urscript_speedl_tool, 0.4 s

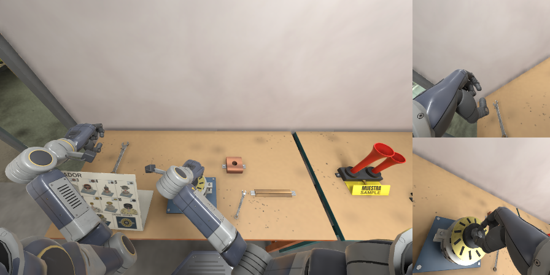R -66 627 307, 0 100 1, 35 0 94, 6, tips 18 31 124, 15 61 125, 7 45 63, -10 42 56, -22 42 51. L -388 479 384, 0 91 41, 0 41 -91, 9, tips 17 -30 106, 18 -64 108, 7 -44 74, -10 -40 66, -21 -39 60. Base. Head 0 50. Camera 810, 0 77 64, 100 0 0

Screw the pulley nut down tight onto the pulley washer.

speedl(in_tool([0.000, 0.001, 0.000, 0.01, 0.00, 0.01]), a=5) # right
rq_move(233) # right
set_thumb([-0.005, -0.061, 0.020]) # right
set_index([-0.013, 0.062, 0.026]) # right
set_middle([0.000, 0.000, 0.000]) # right
set_ring([0.000, -0.002, 0.000]) # right
set_little([0.000, 0.000, 0.000]) # right
speedl(in_tool([0.000, 0.000, 0.000, 0.00, 0.00, 0.00]), a=5) # left
rq_move(230) # left
set_thumb([0.000, 0.000, 0.000]) # left
set_index([0.000, 0.000, 0.000]) # left
set_middle([0.000, 0.000, 0.000]) # left
set_ring([0.000, 0.000, 0.000]) # left
set_little([0.000, 0.000, 0.000]) # left
set_base([0.000, 0.000, 0.000])
set_head([0.00, 0.00])
